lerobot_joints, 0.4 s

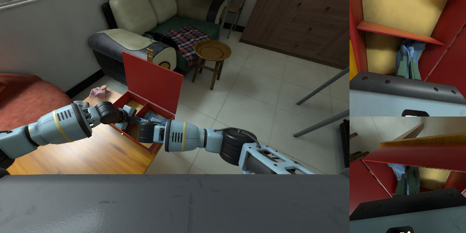R joints 81 -4 -87 79 19 -82 20, 491 107 633, 49 3 -87, -79 42 -44, 7. L joints 85 50 -81 100 56 -48 -64, 538 208 642, 34 -30 -89, 79 -42 45, 7. Torso joints 331. Base. Head 0 58. Camera 207 0 1217, 53 0 -85, 0 -100 0
{"right_j1.pos": 81.0, "right_j2.pos": -3.9, "right_j3.pos": -87.1, "right_j4.pos": 78.9, "right_j5.pos": 19.3, "right_j6.pos": -82.4, "right_j7.pos": 19.9, "right_grip.pos": 6, "left_j1.pos": 84.6, "left_j2.pos": 49.8, "left_j3.pos": -81.3, "left_j4.pos": 100.3, "left_j5.pos": 55.7, "left_j6.pos": -48.0, "left_j7.pos": -64.0, "left_grip.pos": 6, "t1.pos": 331.4, "forward.pos": 0.0, "left.pos": 0.0, "turn_left.pos": 0.0, "pan.pos": 0.0, "tilt.pos": 58.1}

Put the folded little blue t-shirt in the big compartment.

{"right_j1.pos": 79.2, "right_j2.pos": -5.0, "right_j3.pos": -85.6, "right_j4.pos": 76.3, "right_j5.pos": 22.7, "right_j6.pos": -80.4, "right_j7.pos": 18.4, "right_grip.pos": 4, "left_j1.pos": 84.2, "left_j2.pos": 49.6, "left_j3.pos": -82.5, "left_j4.pos": 98.2, "left_j5.pos": 60.0, "left_j6.pos": -50.3, "left_j7.pos": -66.6, "left_grip.pos": 6, "t1.pos": 331.4, "forward.pos": 0.0, "left.pos": -0.1, "turn_left.pos": 0.0, "pan.pos": 0.0, "tilt.pos": 58.1}
